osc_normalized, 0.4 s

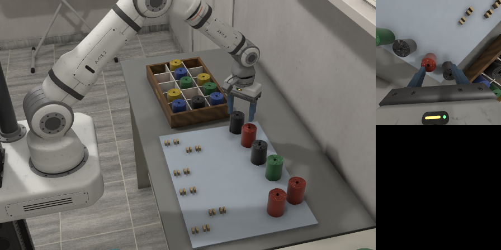R 640 107 904, 0 0 -100, -66 75 0, 67. Base. Camera 178 -1071 1804, 19 78 -60, 97 -24 -1

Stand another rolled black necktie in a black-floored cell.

[0.143, -0.535, -0.044, 0.006, 0.004, -0.027, -0.22, 0.000, 0.000, 0.000]
